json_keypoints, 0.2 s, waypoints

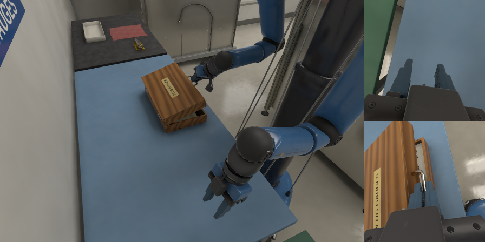R 246 -352 132, 14 -69 -71, -95 10 -29, 8. L 527 216 141, 35 0 -94, 0 -100 0, 42. Base. Camera 716 392 691, -34 -64 -69, -88 48 -1
{"right": {"points": [229.0, -268.4, 216.7, 259.5, -353.1, 136.1, 233.0, -350.4, 128.0]}, "left": {"points": [485.1, 216.1, 253.7, 526.8, 185.2, 141.1, 526.8, 247.3, 141.2]}, "base": [0.0, 0.0, 0.000]}

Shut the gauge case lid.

{"right": {"points": [221.0, -267.8, 184.9, 249.0, -352.1, 103.1, 223.4, -349.2, 95.8]}, "left": {"points": [485.2, 215.6, 253.7, 527.0, 184.8, 141.1, 526.9, 246.9, 141.2]}, "base": [0.0, -0.2, 0.000]}
